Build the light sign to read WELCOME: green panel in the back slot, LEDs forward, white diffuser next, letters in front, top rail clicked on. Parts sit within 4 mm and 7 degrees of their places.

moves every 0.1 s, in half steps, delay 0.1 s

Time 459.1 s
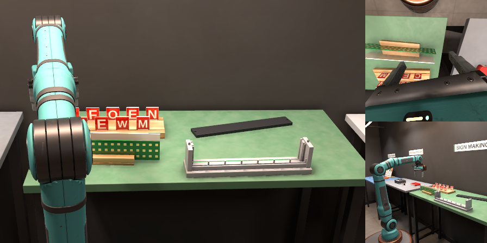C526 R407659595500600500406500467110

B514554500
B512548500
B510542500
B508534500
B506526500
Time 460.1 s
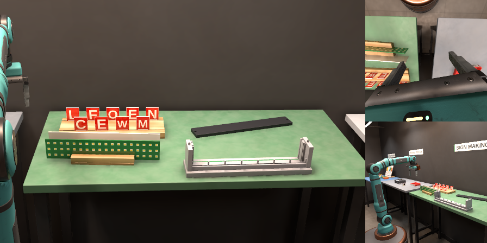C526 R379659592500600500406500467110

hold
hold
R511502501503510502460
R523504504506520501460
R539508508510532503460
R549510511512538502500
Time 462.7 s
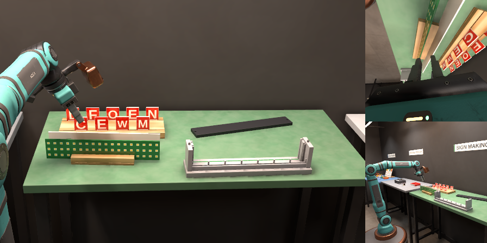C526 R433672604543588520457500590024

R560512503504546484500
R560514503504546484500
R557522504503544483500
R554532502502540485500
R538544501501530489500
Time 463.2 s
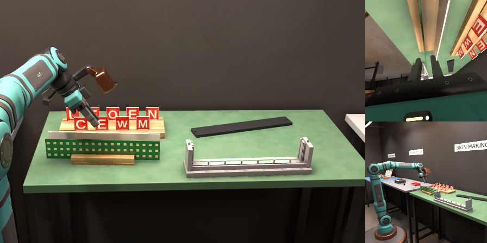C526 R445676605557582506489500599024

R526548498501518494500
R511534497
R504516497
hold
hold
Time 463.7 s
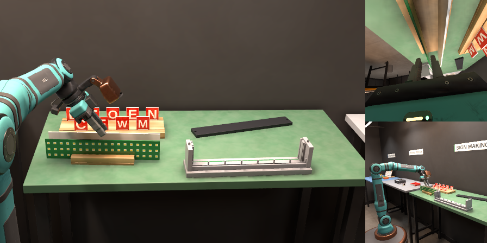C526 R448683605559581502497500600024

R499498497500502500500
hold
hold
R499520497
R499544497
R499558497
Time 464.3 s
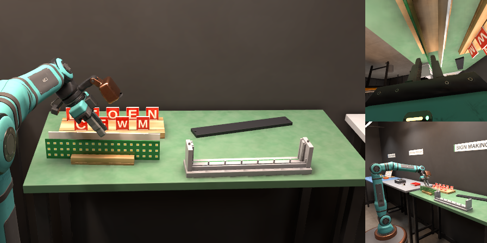C526 R448684605559581501498500600024

R498554499
R499534497
hold
hold
hold
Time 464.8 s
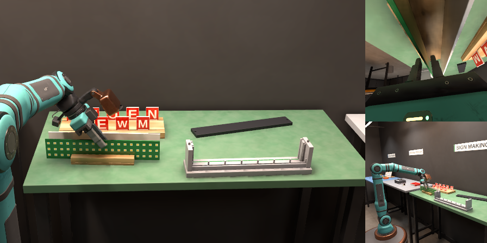C526 R448694605559580501498500600024

R499498497500498500476
hold
hold
hold
hold
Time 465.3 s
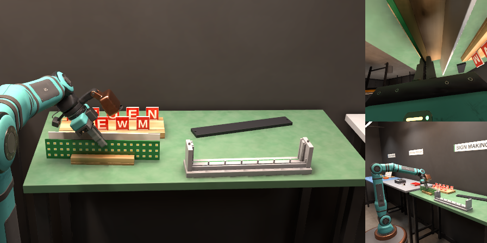C526 R448694605559581502497500600003

hold
hold
hold
R499496497
hold
R499494497
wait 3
R499470497
R499440497
R499404497
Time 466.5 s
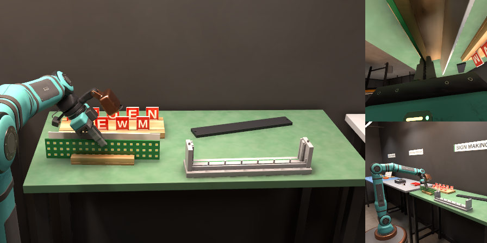C526 R448693605559581502497500600003

R502384497
R510378499
R524386497
R556418499
R589452497
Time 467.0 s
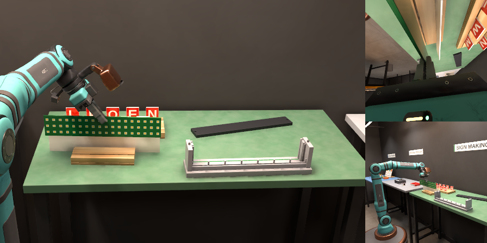C526 R450669605559581502497500600003

R618480497501498498500
R634492497
R641496498501496498500
R643496497
R643496497499496497500
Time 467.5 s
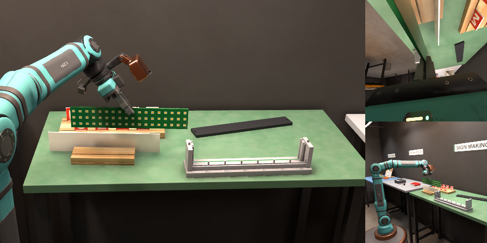C526 R476665604559581503495500600003

R643496497
R643498497
R643496497501498498500
R642498496
R642496496501496498500
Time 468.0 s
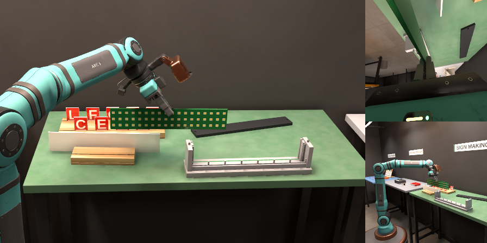C526 R506665604559581503494500600003

R642498496
R643496497501496498500
R643498497
R639496497501496498500
R625496496
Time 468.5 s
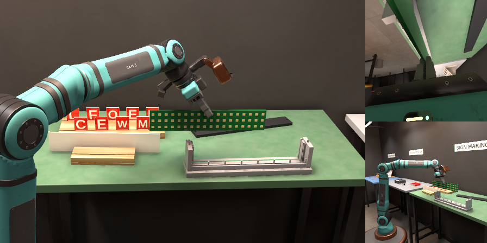C526 R534665604559581505491500600003

R608498498
R591500498
R576504499500498500500
R561512497
R545516497
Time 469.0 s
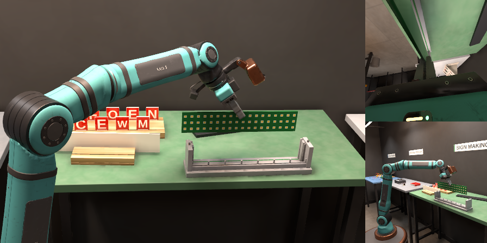C526 R558665604559581506490500599003

R527514497
hold
hold
R497496498501500498500
hold
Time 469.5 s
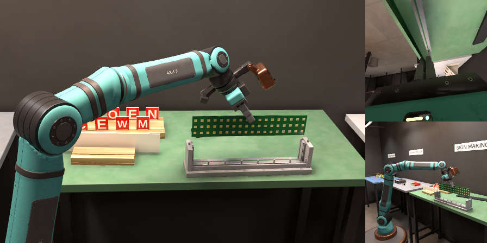C526 R563668604559581506489500599003

hold
R499496497
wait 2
R497500496498500503500
R497506498499500506500
R497512498499500506500
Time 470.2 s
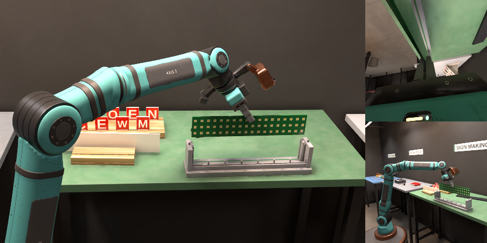C526 R563668604559581506489500599003

R499516497500500504500
R499514497
R502510497
R501506498
R504504497
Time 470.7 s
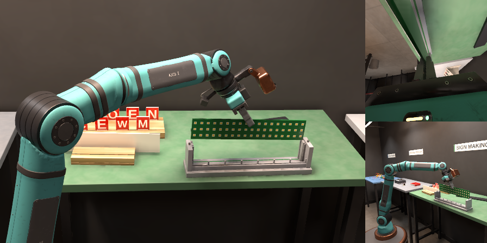C526 R563672604556583506489500599003

R501508498500500496500
R497512496501500494500
R495522497501500494500
R495528497
R495540497499500497500
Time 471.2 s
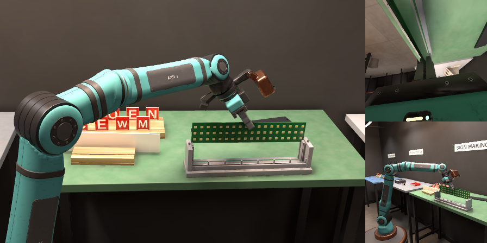C526 R563675604558581506489500599003

R497550498
R497554496
R499554497
R497542496
R497532496
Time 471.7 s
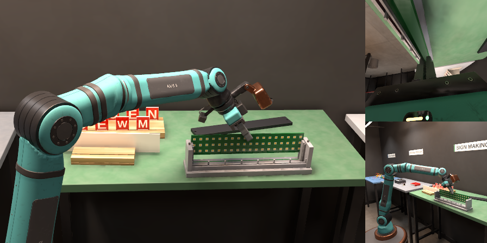C526 R563686604559580506489501599003

R497518496
R499510497
R499504497
hold
hold
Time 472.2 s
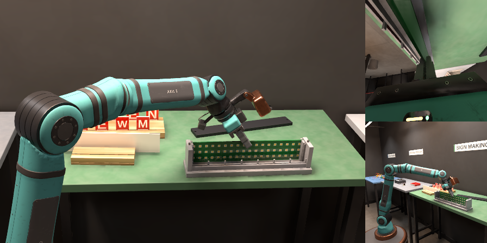C526 R563691604559581506489501599003

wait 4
R497494496
hold
hold
R499496497500500500510
R499496497500500500508
hold
hold
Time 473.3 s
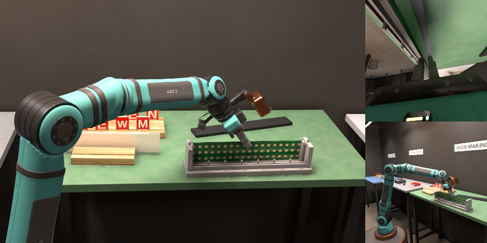C526 R563690604559580506489500599011

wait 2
R499470497
R497444496
R485416498
R463414500
R433432506501502498500
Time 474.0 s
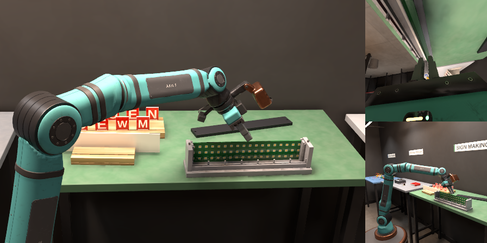C526 R562682604559581506489501599011

R404460508501502498513
R380484511
R368494511500502500500
R363498511
R362498513500504500500
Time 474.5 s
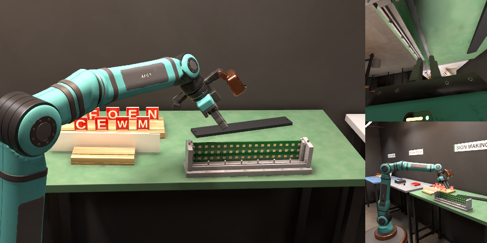C526 R537675607560580505491500600024

R362498513
R361498512502504501500
R361498512
R361498512
R362498515499502502500
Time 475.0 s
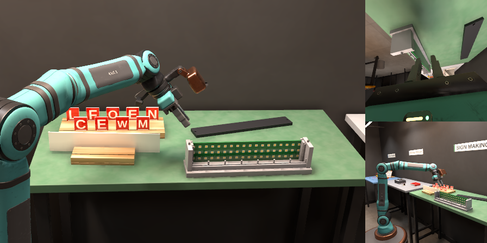C526 R508675610560580504493500600024

R362498515499502502500
R362498515499504502500
R361498512
R361498512
R364498514500502500500
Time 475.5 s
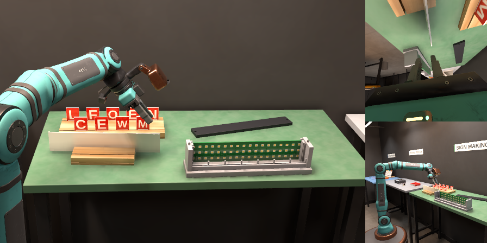C526 R478675613560580503495500600024

R372500512
R382504510502504501500
R392514509
R403524510
R427536508
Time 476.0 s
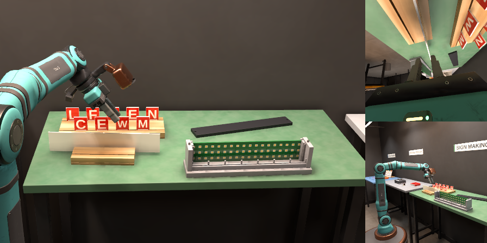C526 R454677616561579502497500600024

R454540504499500502500
R479530500
hold
hold
hold
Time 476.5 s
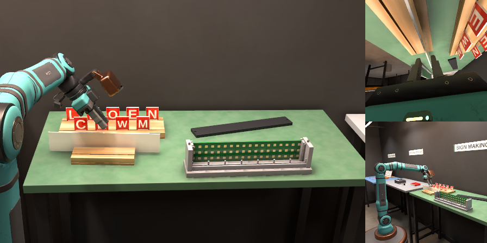C526 R448683617560580502497500600024

hold
hold
hold
R500500500
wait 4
R500520496
R500542496
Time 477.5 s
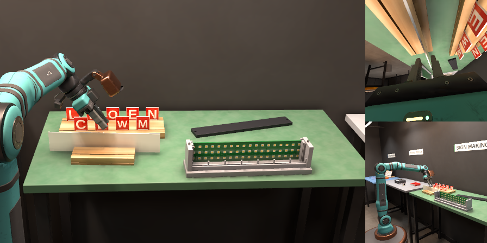C526 R448683617560580502497500600024

R499558497
R499554497
R499534497
hold
hold
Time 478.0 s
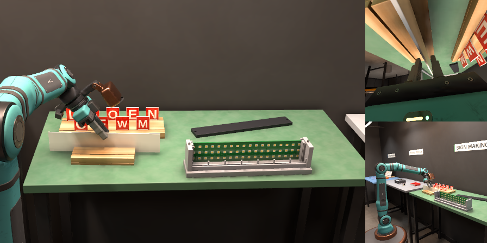C526 R448693617560580502497500600024

hold
R498498499500500500476
hold
hold
hold
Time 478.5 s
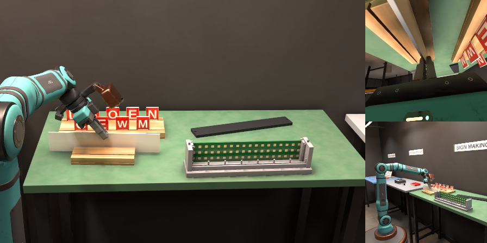C526 R448693617560580502497500600003

hold
hold
R499472497
R499444497
R499408497
R500390496
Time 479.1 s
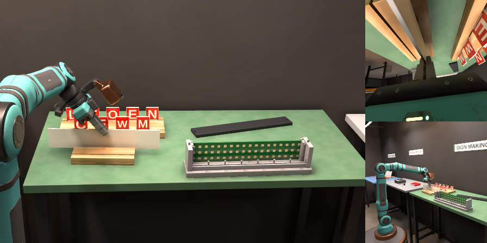C526 R448686617560580502497500600003

R506384497
R516390495
R543414492
R572442485
R602470481501498498500
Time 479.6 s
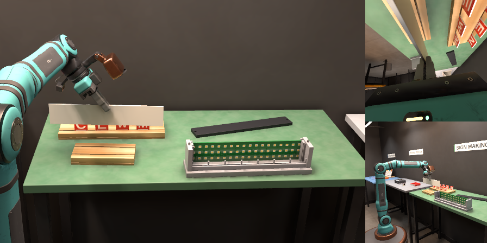C526 R452667617560580502497500600003

R620486477
R630494476501496498500
R633496475
R634498476
R633496475501498498500
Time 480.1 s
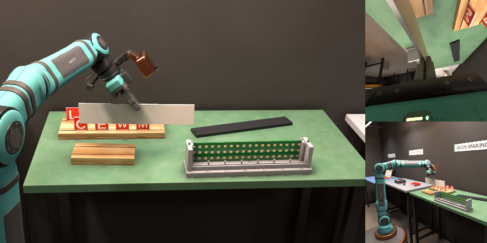C526 R481665612560580503495500600003

R633498475
R633496475501496498500
R633496475
R634496476
R632498477500498500500
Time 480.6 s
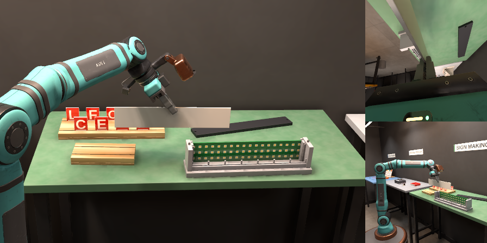C526 R509665607560580504493500600003

R633498475
R633498475499496497500
R634498476
R632496477
R629498478501498498500
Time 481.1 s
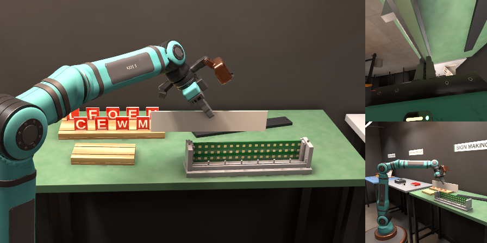C526 R535665603560580505491500600003

R614496481
R596498480
R578498484501498498500
R568504485
R554510489500498500500
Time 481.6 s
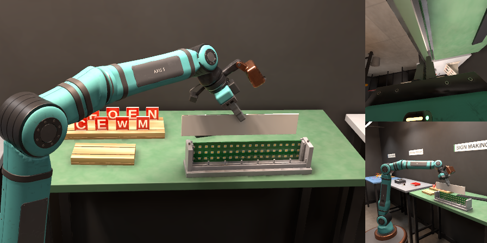C526 R558665599560580506490500599003

R542518491
R524516495
hold
hold
hold
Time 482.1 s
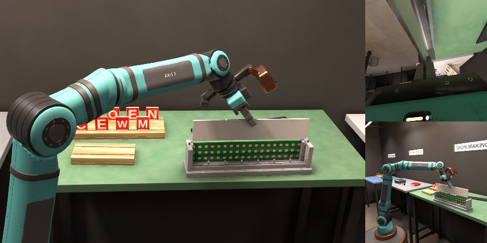C526 R564668598560580506489500599003

R499496497
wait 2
R499500497499500502500
R497506496500500504500
R499512497499500506500
R499516497
R501514498
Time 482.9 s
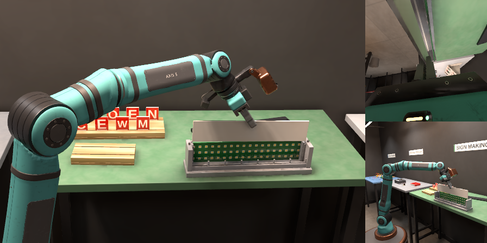C526 R564670598558581506489500599003

R501512498
R502506497
R502506497
R499508497502500497500
R497512498501500494500
